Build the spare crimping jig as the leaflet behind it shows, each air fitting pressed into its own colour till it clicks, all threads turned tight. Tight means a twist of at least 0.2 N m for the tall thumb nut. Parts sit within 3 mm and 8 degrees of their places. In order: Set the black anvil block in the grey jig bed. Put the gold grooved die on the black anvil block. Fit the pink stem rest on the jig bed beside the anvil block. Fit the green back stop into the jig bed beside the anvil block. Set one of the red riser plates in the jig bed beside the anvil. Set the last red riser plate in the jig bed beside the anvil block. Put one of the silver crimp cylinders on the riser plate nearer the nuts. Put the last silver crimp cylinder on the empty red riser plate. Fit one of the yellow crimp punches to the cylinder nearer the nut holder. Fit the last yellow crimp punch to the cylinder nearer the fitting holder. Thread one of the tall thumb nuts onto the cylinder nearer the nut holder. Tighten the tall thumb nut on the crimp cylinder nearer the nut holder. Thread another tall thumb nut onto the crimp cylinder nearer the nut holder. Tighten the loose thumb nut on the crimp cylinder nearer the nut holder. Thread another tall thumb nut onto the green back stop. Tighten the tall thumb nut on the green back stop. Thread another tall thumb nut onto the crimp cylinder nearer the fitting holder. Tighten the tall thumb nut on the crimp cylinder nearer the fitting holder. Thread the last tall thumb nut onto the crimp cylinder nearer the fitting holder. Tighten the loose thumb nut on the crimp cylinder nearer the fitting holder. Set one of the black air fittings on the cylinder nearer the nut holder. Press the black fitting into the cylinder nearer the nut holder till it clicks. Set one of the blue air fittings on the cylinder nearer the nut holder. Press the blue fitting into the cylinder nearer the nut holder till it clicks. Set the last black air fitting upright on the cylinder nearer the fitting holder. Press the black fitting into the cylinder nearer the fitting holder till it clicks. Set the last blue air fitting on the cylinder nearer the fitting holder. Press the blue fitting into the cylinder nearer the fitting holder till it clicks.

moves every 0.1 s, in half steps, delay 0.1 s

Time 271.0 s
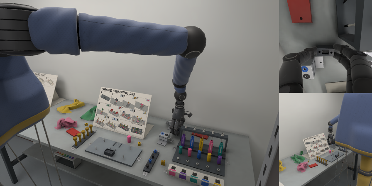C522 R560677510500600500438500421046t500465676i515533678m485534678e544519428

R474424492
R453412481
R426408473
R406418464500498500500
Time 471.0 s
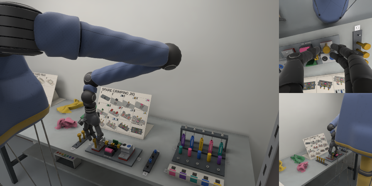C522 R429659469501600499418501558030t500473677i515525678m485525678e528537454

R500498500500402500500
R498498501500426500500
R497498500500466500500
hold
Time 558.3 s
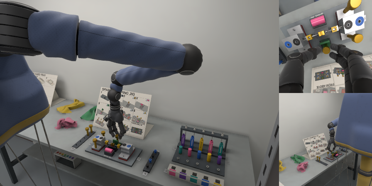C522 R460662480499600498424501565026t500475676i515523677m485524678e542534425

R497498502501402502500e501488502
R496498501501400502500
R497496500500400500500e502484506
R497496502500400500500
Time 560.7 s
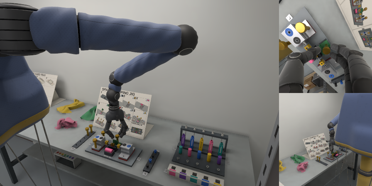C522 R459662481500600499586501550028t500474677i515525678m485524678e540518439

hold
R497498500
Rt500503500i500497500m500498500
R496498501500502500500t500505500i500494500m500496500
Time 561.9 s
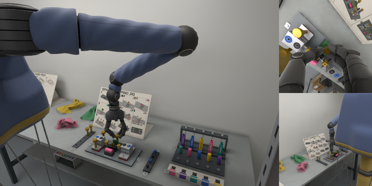C522 R459662481499600498598501518013t500482675i515516677m485519678e540519438

R497496502500600500500t500515494i500489496m500487495e505510484
R498496501502598499500t500517492i500487495m500484494
R498496501500600497500m500485494
R498496501499600498500t500517493i500486495m500484494
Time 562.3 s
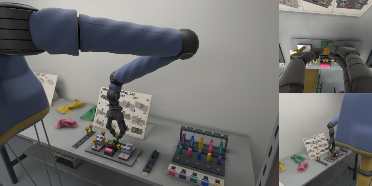C522 R459662482499600499586500448012t500483675i515516677m485519677e540521436

R497496500500600500500t500516493i500487495m500485494e504514482
R497496500500600500500t500515494m500485495
R499496498500600500500t500514494i500488496m500486495
R497496500500600500500e505510481
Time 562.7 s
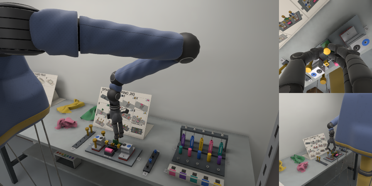C522 R460662482499600498530499405012t500483675i515516677m485519677e541525434

R497496500499600498500t500513495i500489496m500487495
R496496498499600498500t500512495i500490496
R496496498502600499500t500511496m500488496e504512482
R496496498502600499500i500491497m500489496
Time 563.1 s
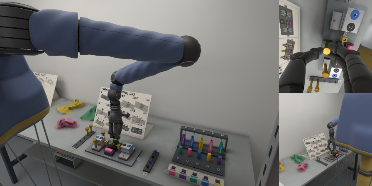C522 R460662482499600498459498409012t500483675i515516677m485519677e541528431

R496496498500598500500t500511496i500492497
R496496498500600500500t500510496m500490496
R496496498500600500500i500493497m500491497e502510483
R494496499500600500500t500509497i500493498
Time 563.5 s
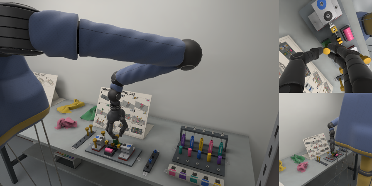C522 R460662481499600499409499458012t500482676i515516677m485519677e542531428

R494496499500600500500i500494498
R496496501500600500500m500492497e502510486
R496496501500600500500t500508497i500495498m500493497
R496496501499600498500t500507497i500496498
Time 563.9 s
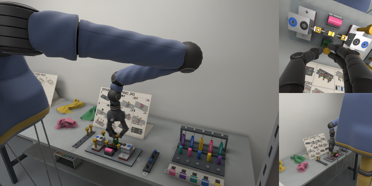C522 R460662480499600498404500529013t500482676i515516677m485518678e542533426

R496496501499602498500m500494498e501510489
R496496501502602499500
R496496501502600499500t500509497i500495498m500493498e502508486
R496496501502598499500t500511496i500494498m500492497
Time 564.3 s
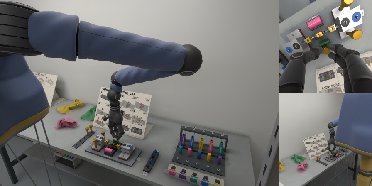C522 R460662480499600498448501585013t500482676i515516677m485519677e542535425

R496496501500600500500i500493498m500491497
R496496501500600500500e500508487
R496496501500600500500
R496496501500600497500t500509497i500494498m500492497
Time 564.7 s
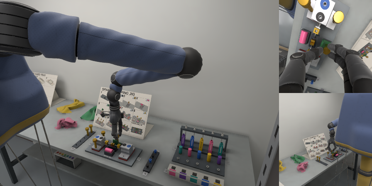C522 R459662480499600498518502598012t500482676i515515678m485518678e541538423

R497496500500574497500t500508497i500495498e501506494
R497496500500536500500m500493497
Rt500507498i500496499m500494498
hold
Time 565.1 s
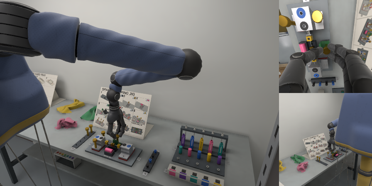C522 R459662480499600498557502582013t500482676i515516678m485519678e541539423

Rt500506498
R500496500500496497500t500503499i500498499m500497499
R500496500502488499500t500500499i500500499m500500499
R500496500500474500500t500498500i500502500m500502500
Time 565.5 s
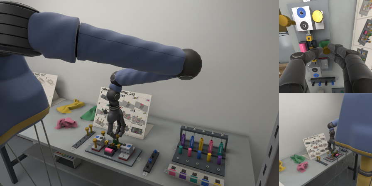C522 R459662480499600498555502583014t500481676i515516678m485519678e541539423

R500496500500458500500t500498500i500503500m500503500
R500496500500438500500t500497500i500504500m500504500
R499496498500418500500t500496500i500506500m500504500e504486499
R499498498500406500500t500495499
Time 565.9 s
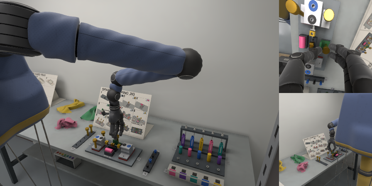C522 R459662480499600498523502597020t500478677i515519678m485522677e541539423

R499498498500402500500t500497500i500504500
R498498501500402500500e502488503
R498496501500402500500
R498496501500402500500
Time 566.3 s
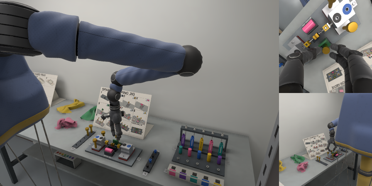C522 R460662481499600498454501589027t500474676i515524678m485524677e541536424

R499498498500404500500e503488500
R500498500500404500500
R498498501500402500500
R497498502501402502500e503486500
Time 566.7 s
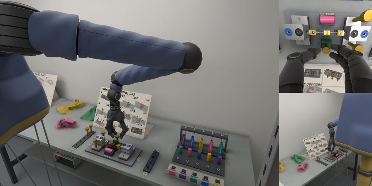C522 R460662481500600498407500537027t500474676i515524678m485524678e542534426

R496498501501404502500
R497496500500402500500
R496496501500400500500e499488508
R497496502500400500500
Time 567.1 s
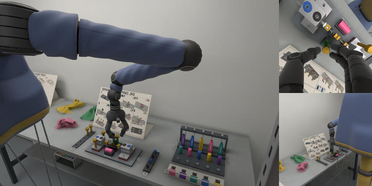C522 R460662481499600498405499467027t500474676i515524678m485524678e542531428

R496498501500400500500
R497498500500398500500e501488504
R497498500500398500500
R496496501500398500500e500486507
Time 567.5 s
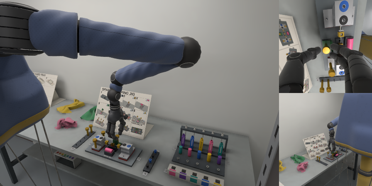C522 R460662481499600498451498413027t500474676i515524678m485524678e541529430

R493498500501398502500
R494496499501398502500e499484506
R496496498500398500500
R494496499500398500500
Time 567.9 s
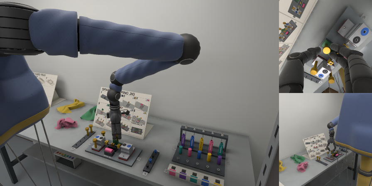C522 R459662482499600498523499403027t500474676i515524678m485524678e541526433

R496498498500398500500e501488504
R496498498501398502500
R495498496501398502500e501482504
R495498496500400500500
